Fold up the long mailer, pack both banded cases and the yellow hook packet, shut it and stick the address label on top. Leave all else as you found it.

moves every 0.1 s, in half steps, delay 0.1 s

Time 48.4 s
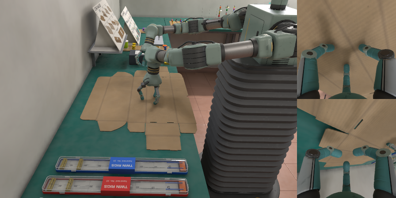C530 R492643590477586454511455411032t500479631i522513632m478513632e575588631 L503655512495600500400495502070t500543645i536478645m462478645e543576456

R498494425526506500500t500497501 Li497500501
R498508425524506499500
R499520428521506499500
R498532432518506499500 Li498500501m496499502
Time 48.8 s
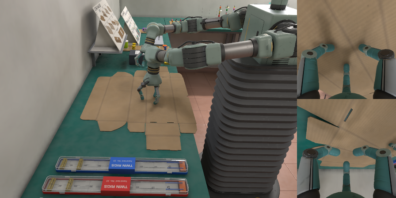C530 R491642580475591466508467406036t500474632i522513632m478513632e571586628 L503655513495600500400495502069t500543645i536478645m463479645e543576456

R499540440513504500500
R501548447
R501548457 Li499500501
R502546466
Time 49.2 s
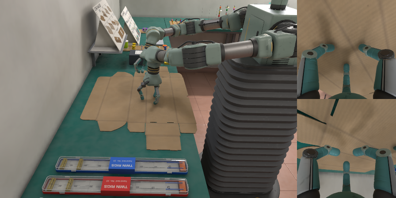C530 R491647571475593474506474404036t500474632i522513632m478513632e566589622 L503655513495600500400495502069t500543645i536478645m463479645e543576456

R500534477502500501500 Li499501501
R500522487
R502492504
R502460520 Li500501501m495499502
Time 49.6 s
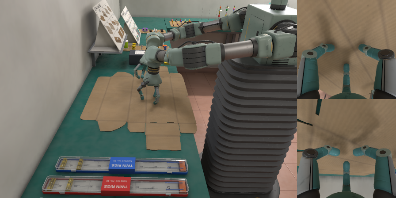C530 R491654567475593475505475403036t500474632i522513632m478513632e565592619 L503655513495600500400495502069t500543645i536478645m463479646e543576456

R501432537
R503418548
R501406544
R502402532503500500500
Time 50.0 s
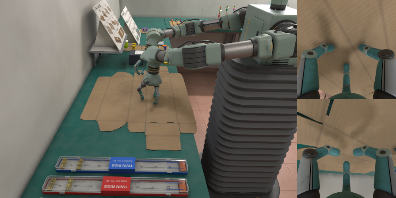C530 R491647571474593475506475403036t500474632i522513632m478513632e566588622 L503655513495600500400495502069t500543645i537478646m464479646e543576456

R501422518 Lm494498501
hold
hold
Li501501500m494498501
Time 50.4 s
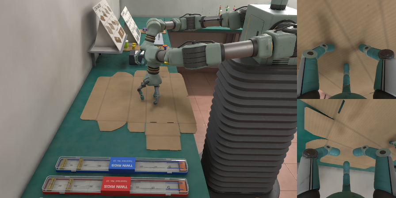C530 R491635575474593476506476403036t500474632i522513632m478513632e567581626 L503655513495600500400495501069t500543645i536478646m463479646e543576456

hold
hold
hold
R501506541493498499500 Lm493498502
R500514584486498499500 Li501501501
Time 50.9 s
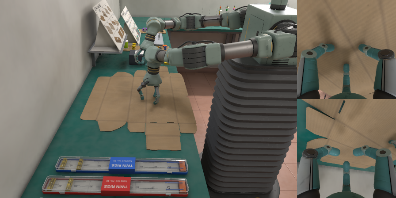C530 R491634576474594476506476403036t500474632i522513632m478513632e567581626 L503655513495600500400495501069t500543645i537478645m463479645e543576456

R502526624477496500500
R503538635474494500500
R504562628470494502500 Lm493498502
R502582606470492502500
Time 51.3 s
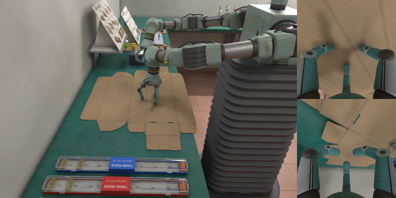C530 R491638592476591465508466406036t500474632i522513632m478513632e572583631 L503655513495600500400495501069t500543645i537478645m464479645e543576456

R503588564473494502500 Li501501501
R501582524480494502500 Lm492498502
R501564498
R501548488494498501500 Li502501502
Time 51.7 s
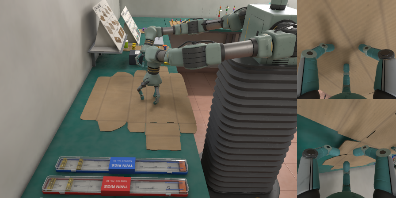C530 R491651602477585452511453412036t500474632i522513632m478513632e575589631 L503655513495600500400495501069t500543645i537479645m464479645e543576456

R501528476 Lm491497502
R501508463
R502480458
R504458457
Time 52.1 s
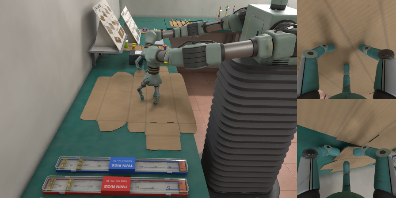C530 R491655600476584451511452413036t500473632i522513632m478513632e574593629 L503655513495600500400495501069t500543645i536479646m463479645e543576456

R500440452506502499500
R500434449513504500500
R500442436518506499500 Li503501501
R498456425523506500500
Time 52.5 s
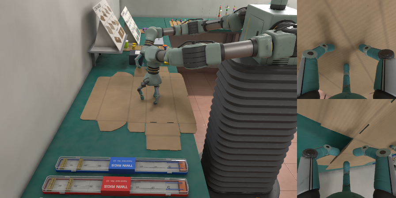C530 R491648592477586454511455411036t500473633i522513632m478513632e574590630 L503655513495600500400495501069t500543645i536478646m463479646e543576456

R496472418526508500500
R497488413528508500500 Li504501501
R497508413526508500500t500502499 Lm490497502
R497522416523506500500 Lm490497501
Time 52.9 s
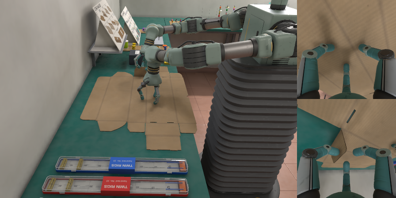C530 R490644581475591467507467406036t500473633i522513632m478513632e571587628 L503655513495600500400495501069t500543645i537478646m463479645e543576456

R500536426516504500500
R500542436
R502544453
R500538467 Li505501501
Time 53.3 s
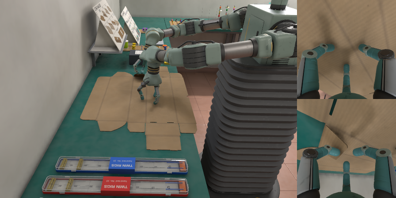C530 R490649570475593475505475403035t500474632i522513632m478513632e566588622 L503655513495600500400495501071t500543645i537478646m461478645e543576456

R501510488
R501478511 Lm494498502
R501444534
R501424547 Lm495499502
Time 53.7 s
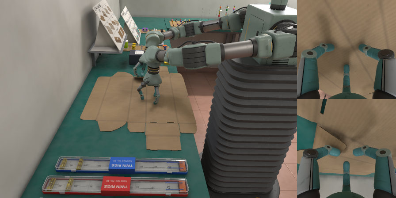C530 R490651569475593475505475403035t500475632i522513632m478513632e565590620 L503655513495600500400495501072t500543645i538479645m460477645e543576456

R502408542502500501500t500499501 Lm496500502
R502404532503500500500 Lm497500501
R502424517 Lm498500501
R501452508503500500500 Li502500500m499501501
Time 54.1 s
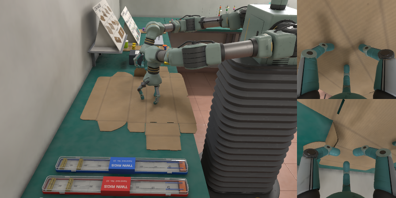C530 R490638575474594476505476403036t500474633i522513632m478513632e566583624 L504655513495600501400495501073t500543645i538479646m459477646e543576456

Lm500501501
Lm501501501
Lm502502501
hold
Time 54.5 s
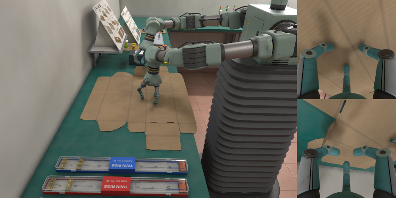C530 R490634576474594477504477403036t500474633i522513632m478513632e566580625 L504655513495600501400495501074t500543645i539479645m459477646e543576456

Li501499501m503502501
R505498497502496501500t500496500i504502500m496502500
R527498491505474507500t500495500i504503500m496503500 Lm504503501
R551498484510450510500 Li500499502m505503501
R573498479513430516500
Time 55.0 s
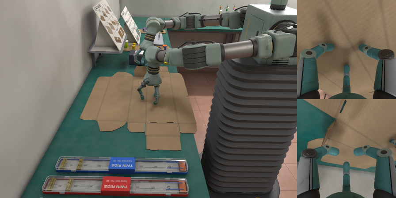C530 R491634576474594476507478403041t500471633i525514632m475514632e566580626 L504655513495600501400495502074t500543645i539479645m459477646e543576456

R584498477515418517500 Li499499501m506504500
R588498475516414518500i501500500m499500500 Li499499501m507504500
R588498475516412518500
R588498475516412518500 Li498498501m508504500
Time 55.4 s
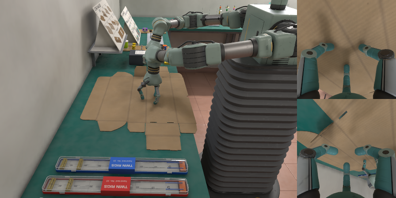C530 R502634573476593474545487412045t500469633i526516632m474516632e572579632 L504655513495600501400495502073t500543645i539479646m459477646e543576456

R591498472516412518500
R597500467515412520500 Lm508504500
R606502459514416518500 Lm508504499
R621510440508430519500 Li498499500
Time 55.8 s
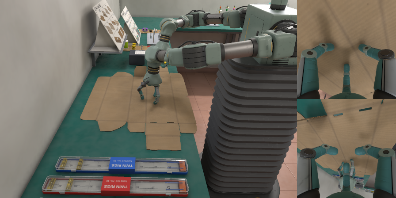C530 R516634569479594472580500440046t500469633i527515632m473515632e576577637 L503655513495600500400495502071t500543645i538479646m462479646e543576456

R632516421502450517500e520514513 Li498499501
R640524404494470513500 Lm503501500
R639530396489484511500
R628540397485494509500 Lm501500500
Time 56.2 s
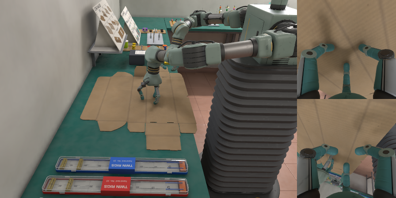C530 R534636559480593468594510468046t500469633i527515632m473515632e580579639 L503655513495600500400495502067t500543645i537479645m466481645e543576456

R609554408485498509500 Lm500499501
R579570430487500507500
R551580451487500507500 Lm499499501
R528564471 Lm498498501
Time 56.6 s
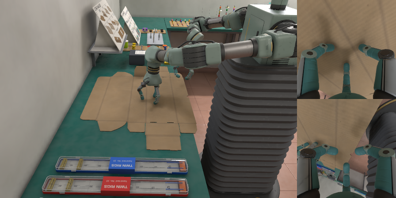C530 R551644545476589461595512470046t500469633i527515632m473515632e580589636 L503655513495600499400495502067t500543645i537478645m466481645e543576456

hold
Lm497498501
Lm497497501
Lm496497501
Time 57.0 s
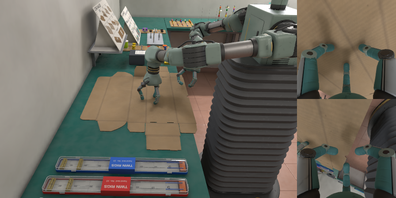C530 R555652542474587458594513470046t500469633i527515632m473515632e583596635 L503655513495600499400495501068t500543645i537478645m466480645e543576456

Lm496497502
Lm495496502
Li500500502
R500500500 Lm494496502
Li501500502
Lm493496501
Li502501501m493495501
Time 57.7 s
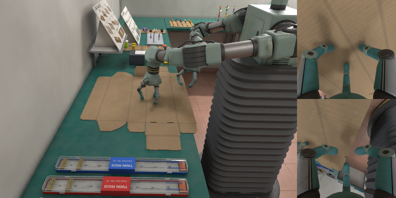C530 R555652542474587458594513470046t500469633i527515632m473515632e583596635 L503655512495600499400495501068t500543645i536478646m465480645e543576456

Lm492495501
hold
Li502501501
Li502501501m493496502
R501512498 Lm493496502
R500536500498498499500e508512499 Li503501501
R496548499e510518497
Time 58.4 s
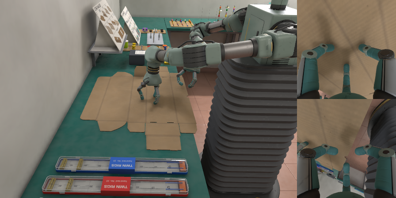C530 R555653542474587458594513470046t500469633i527515632m473515632e583597635 L503655513495600500400495501070t500543645i537478646m462478645e543576456

R484542500e504514495 Li503502501
R476526499e497508495
R468512498e489500494 L502516497
R473496499 L502518497m495496502
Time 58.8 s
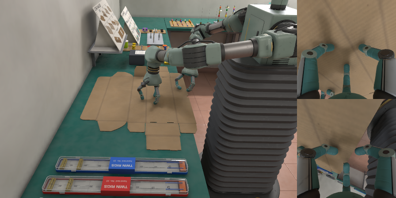C530 R553659542475587457595512470046t500469633i527515632m473515632e585599635 L503655513495600500400495501071t500543645i537478646m461479646e543576456

R481482498 L502520497m496496501
R490468500 L504522495
R494456498i499499500 L504524495
R491448498 L504526495i501502501m498497502
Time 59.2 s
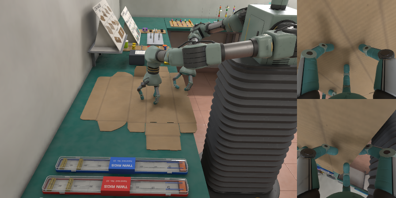C530 R550657542475587457595512470048t500469633i529517634m473515632e583598634 L503655513495600500400495501072t500543645i538478645m460478645e543576456

R486440499i497497498
R477436500i495496497 Lm499498502
R467434500503500500500i493495496 Lm499498501
R456438498504500498500i492494495 Lm500498502
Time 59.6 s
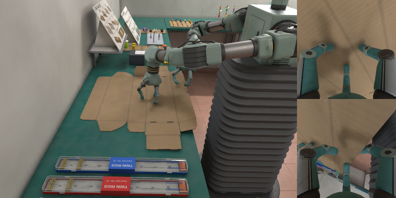C530 R548649542475586456595512470051t500469633i532520635m473515632e581594635 L503655513496600501400496501073t500543645i539478645m460478645e543576457

R446442498507500498500i490492494e458452485
R436450498507500498500i489490494 Li499501502m501497502
R430456495507498498500i488489493
R425466494507498498500i487488493 Li499499502m501495502
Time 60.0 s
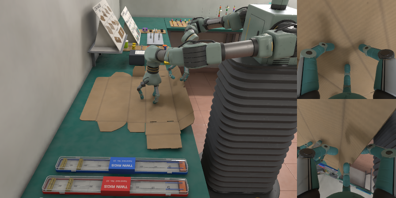C530 R541642542476588459595512470051t500469633i532521634m473515632e577588633 L503655513495600501400495501071t500543645i539480645m461481645e543576457

R424476496507498498500i487488493 Li499499502m502494502
R424488496507500498500i487488494 Li498498502m502493502
R427500496507500498500i488490494 Lm503493502
R431512497507500498500i490490495
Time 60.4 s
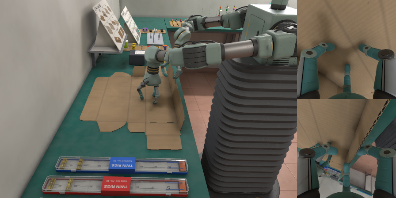C530 R531639542478590462595511471046t500469633i527516631m473515632e571584630 L503655513495600500400495501071t500543645i538480645m460481645e543576457

R437522496 Li498498502m504492502
R447530496507500498500 Lm505492502
R452536496i495493498 Li498497502
R461538497507498498500i497494499 Lm506491502
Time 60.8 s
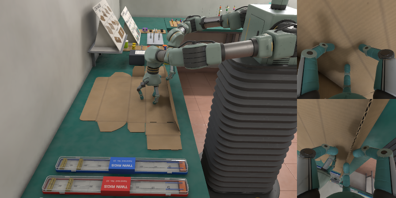C530 R522642542479591465595510471042t500469633i521513628m473515632e567584625 L503655513495600501400495501071t500543645i538480645m460480646e543576457

R470540496505498497500i499496501 Li498497502
R477538497505500497500i502497503 Lm507491501
R482536496505500497500i504499504 Li497497502
R488530499505500497500i505501505
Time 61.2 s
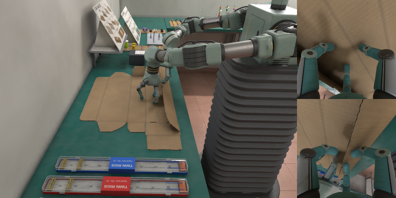C530 R518647542481592467595509471039t500469633i519510627m473515632e565586622 L503655513495600501400495501071t500543645i538479646m461478646e543576457

R492526497i508502507 Lm506493501
R498510496i510504509 Li498496502
R507488495499500502500i513505511
R524464496495500503500i515506512 Lm504497500
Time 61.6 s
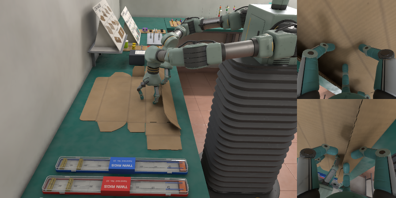C530 R517648542482593469595509471039t500469633i518510626m473515632e564586620 L503655513495600500400495501070t500543645i537480646m464474646e543576457

R545444498493500505500i516506511 Li498494501m504497500
R568438501491500505500i514505508e528474545
R590444502i510503504 Lm502501501
R601454501492500504500i505501501 Lm501502501
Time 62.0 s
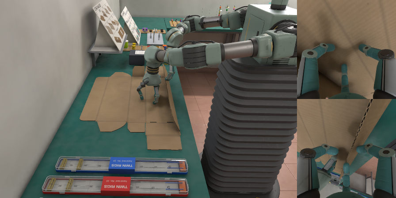C530 R524640542480592466595510471050t500469633i533519638m473515632e566583624 L503655513495600500400495502070t500543645i537480645m466472645e543576457

R605462499496500502500i500498499 Li499494502m500503502
R588470498i497498497 Lm500504502
R558482497i493497496 Li499493502m499504502
Ri492498496 Lm499505502
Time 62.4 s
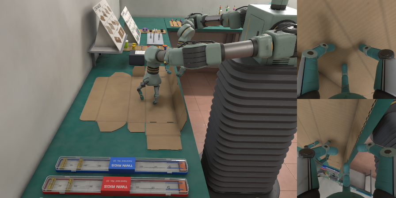C530 R538635542478590464595511470051t500469633i534517636m473515632e570581630 L503655513495600500400495502069t500543645i537480645m466473645e543576457

Li500492502m500503502
Lm499504502
R501498498 Li500491502
Lm499505502
R507508501500498500500 Li501491502
R520524503499494502500 Li501490501m498506501
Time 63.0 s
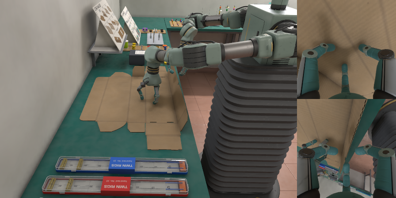C530 R540634542478591464595511471046t500469633i527516633m473515632e571581631 L503655513495600500400495502069t500543645i536480645m466474645e543576457

R519542505496494502500
R503552505492494504500 Lm497507501
R483542502492498504500 Li501490502m497507501
R469518501 Lm496508502
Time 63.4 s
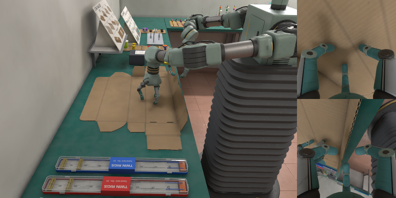C530 R542639543479590461596511473046t500469633i527516633m473515632e574584632 L503655513495600500400495503070t500543645i536478645m466474645e543576457

R457494499 Li502493503m495508502
R448480497500500500500 Lm495509502
R438478497504500498500 Lm494509502
R433484495 Lm494509501
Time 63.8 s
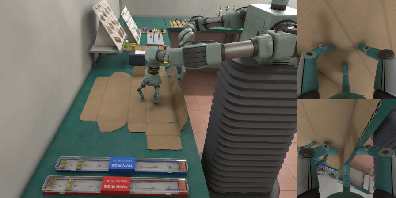C530 R537641543478589459596512473046t500469633i527516633m473515632e574585632 L504655513496600500400496502070t500543645i536474645m465477645e543576457

R430494495507500498500i499499499 Li502497502m494507501
R431504497507500498500i499498499e467486471
R437516496507500498500i499497499 Li503498502m495505501
R443526498507500498500i499496499 Li503499502m495503501
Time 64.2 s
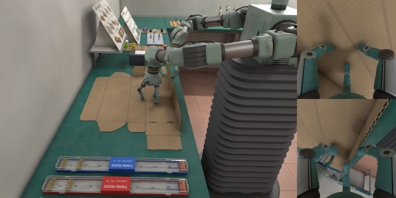C530 R527639543479590462596511473047t500469633i528518633m473515632e569583628 L504655513496600500400496502070t500543645i536474645m463482645e543576457

R450532496507500498500 Li503500502m496502502
R457538496505500497500i499495500 Li503501502m496501502
R464540497505500497500 Lm496501502
R471540498505500497500i500496501 Li502502502
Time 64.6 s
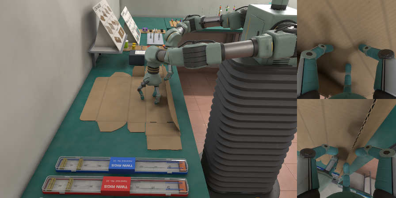C530 R520643542481592465596510474046t500469633i526517631m473515632e565583624 L504655513496600500400496502071t500543645i537474645m461484645e543576457

R478538495507498498500i501497502 Li502503502m497499502
R484534498507498498500 Li502504502m498497502
R487532494i503497504 Li502505502m499496502
R488528496503500500500i505497506 Lm499494502
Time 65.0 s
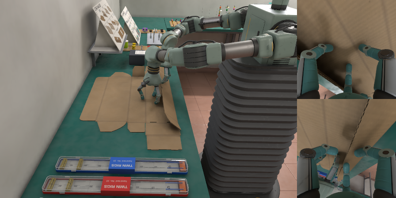C530 R516647543483593468596509474044t500469633i524516629m473515632e563584620 L504655513495600500400495501071t500543645i538475646m460486645e543576457

R494512495i506497507 Li502505502
R504488495498500503500i508497509 Li502506501m499492501
R519464495495500503500i509497510 Lm500491501
R541444497491500505500i509497509 Li502507501m500490501
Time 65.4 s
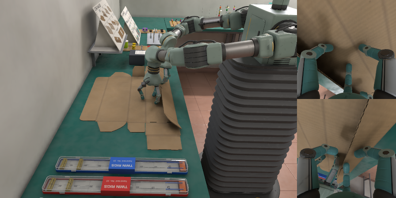C530 R516648543483594469596509474044t500469633i523516628m473515632e563584619 L504655513495600500400495501071t500543645i538475646m460486645e543576457

R567440499489500507500i508498507 Li501508502m501490502
R590446502491500505500 Li501510502m501490502
R603454502492498504500i504499501 Lm502489502
R606462502i502499499 Li501511502m502489502
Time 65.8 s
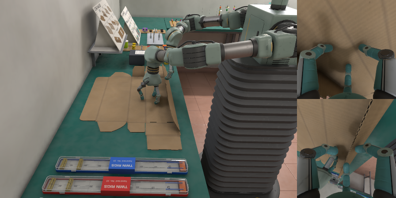C530 R523639542480592465596510473048t500469633i531515637m473515632e566582625 L503655513496600500400496500072t500543645i538474645m460484645e543576457

R587468500i500499498 Li501512501m502488501
R558480497500500500500i496501497 Li500513501m503487501
Ri495502496
Li500513501
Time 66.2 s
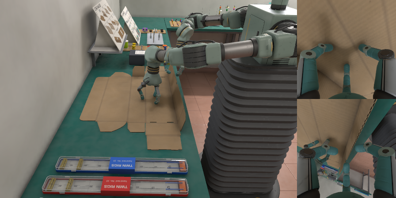C530 R537634543480591463596511474048t500469633i532514636m473515632e571581631 L504655513496600500400496500072t500543645i539475645m462478645e543576457

Ri498501498 Li499514501
hold
R500498500 Li499514501m500495502
R509494520498512493500t500507500i492496500m507496500 L509508492i499514501
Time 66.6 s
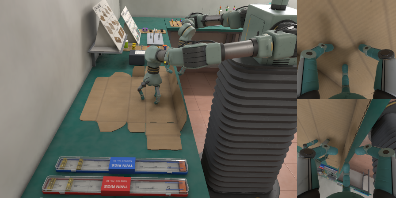C530 R539634543480591463596511473046t500469633i527515633m473515632e571581631 L504655513496600500400496500072t500543645i538477645m464474645e543576457

R525488555493534479500t500510500i489494500m510494500e545488543 L526476493502502507500m500496502
R542484592490556467500t500509500i489494500m510494500e577480571 L559464493501500508500m501497501
R555478615489570459500t500508500m507496500 L601466498501498511500i500504500m501498501
R563474624489576456500t500503498i495497497m505498497 L617482501500496513500i500492499m499506499
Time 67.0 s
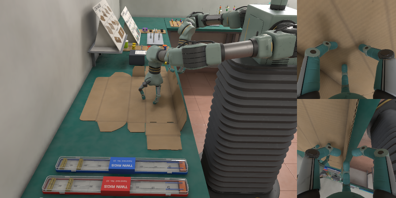C530 R540633549482591464592503461028t500478633i518511633m481511633e576579636 L506654513495600500400495501070t500543645i538489646m464470647e543575454

R564474625489578453500t500499500i497498500m503499500 L602510499i500490499m498508499
R556480623487578452500t500502500i497498500m503498500 L567528499i500490499
R540492621487578452500t500503501 L534538499
R522506617487578452500t500505500 L514534498
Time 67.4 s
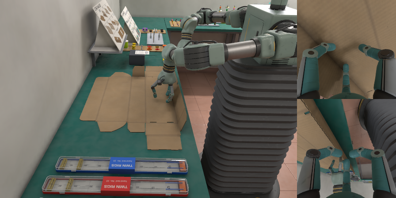C530 R550630568489593464568480429019t500480632i514508632m486509632e594575648 L521653513489599500401489499070t500543645i537481646m463477646e543574448

R508518616489578453500t500503498i495497497m504498497
R497532607490574454500t500507495i489494492m511494493 Lm499500501
R488552595491566460500t500501499i498499499m502499499
R485568570492550468500t500499502i504503503m497502503 Li499496502m499498502
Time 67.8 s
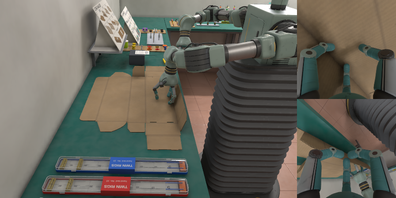C530 R553632586497592460528463411007t500486631i509505630m490505630e607572654 L523655513490599500401490499069t500543645i538481644m463480644e544575448

R486580543495532481500
R473566527t500499502 Li499495502
R449536529i502501501 Li499495502
R424506532 Li498494503m498497502
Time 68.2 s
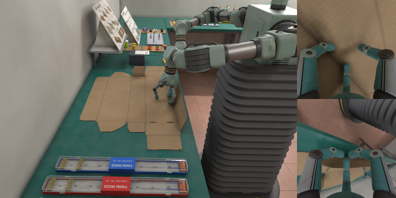C530 R550643595501590457502457410012t500485632i512507632m488507632e609575655 L523655513490600500400490499069t500543645i538481644m463480644e544575448

R411492532e437508476
R410490520
R414490509m497499501 Li499493503m499497503
R421490491
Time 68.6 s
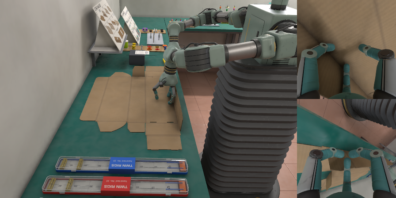C530 R539643599501590457501457410012t500485633i513507632m490508632e602577652 L522655513490600500400490499069t500543645i537480645m463479645e544575448

R427492476m496499502
R439492462m496500502 Li499493502m498497502
R451492449
R469490440m497502501 Lm497497501
